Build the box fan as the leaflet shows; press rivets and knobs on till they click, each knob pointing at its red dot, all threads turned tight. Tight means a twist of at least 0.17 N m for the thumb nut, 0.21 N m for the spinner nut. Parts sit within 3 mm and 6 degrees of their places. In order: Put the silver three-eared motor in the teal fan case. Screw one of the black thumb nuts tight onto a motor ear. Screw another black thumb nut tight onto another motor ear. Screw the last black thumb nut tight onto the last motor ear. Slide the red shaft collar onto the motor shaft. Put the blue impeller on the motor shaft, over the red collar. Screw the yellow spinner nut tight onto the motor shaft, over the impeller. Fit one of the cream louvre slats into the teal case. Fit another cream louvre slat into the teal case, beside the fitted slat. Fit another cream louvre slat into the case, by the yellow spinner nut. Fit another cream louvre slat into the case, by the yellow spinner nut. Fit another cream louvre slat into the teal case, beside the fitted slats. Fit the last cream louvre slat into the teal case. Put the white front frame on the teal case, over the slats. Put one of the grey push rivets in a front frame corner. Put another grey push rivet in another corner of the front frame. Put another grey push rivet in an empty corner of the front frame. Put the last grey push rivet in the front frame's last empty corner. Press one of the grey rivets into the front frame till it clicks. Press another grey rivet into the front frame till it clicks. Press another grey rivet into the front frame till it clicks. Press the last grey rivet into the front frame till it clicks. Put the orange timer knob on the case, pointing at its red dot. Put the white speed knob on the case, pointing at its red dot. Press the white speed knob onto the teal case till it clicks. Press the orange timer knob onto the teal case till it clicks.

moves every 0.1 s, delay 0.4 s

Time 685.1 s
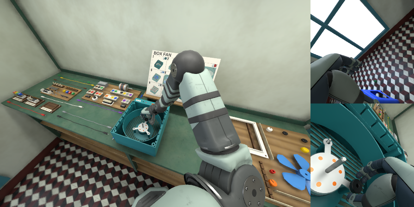C546 R486648357500600500411500546031t512518604i520561605m505561605r491534556e524537322 L363621172500600500599500487080t513510603i518411604m503411605r489410602e401523203 E469546

R501500498500448500500
R501500498500449500500
R502500499500450500500
R503499501500465500500
R503499501501486499500
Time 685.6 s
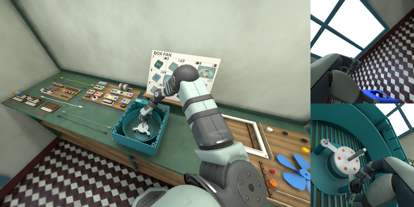C546 R486648357500600500413500451031t512518604i520561605m505561605r491534556e526552329 L363621172500600500599500487080t513510603i518411604m503411605r489410602e401523203 E469546

hold
R501498498500500500500
R501499499
hold
Rt500501500
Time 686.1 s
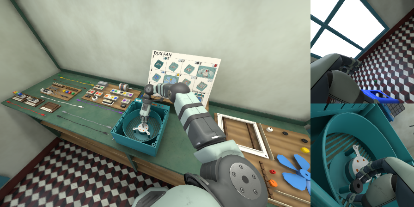C546 R486648356500600500466500406031t512518604i520561605m505561605r491534556e525570332 L364621172500600500599500487080t513510603i518411604m503411605r489410602e401523202 E469546

Rt500504500i500496500m500496500
R501500499500501500500t500505500i500495500
R500500499t500505500i500495500m500496500
R500501499500501500500t500504500i500496500m500496500
R500501499500502500500i500499500m500499500
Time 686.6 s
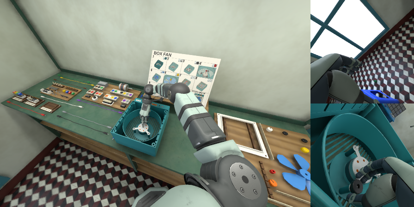C546 R486648357500600500466500406031t512518604i520561605m505561605r491534556e524571333 L364621172500600500599500487080t513510603i518411604m503411605r489410602e401523203 E469546

R501500499500503500500t500507498i499497499m500497499r500500498
R500499498500517500500t501512496i499495498m500496498
R500499498500538501500i499494498m500495498r500500497e501462495
R500499498500550501500t501512497i499494499m500495499
R501498499500553500500m500496499r500500498
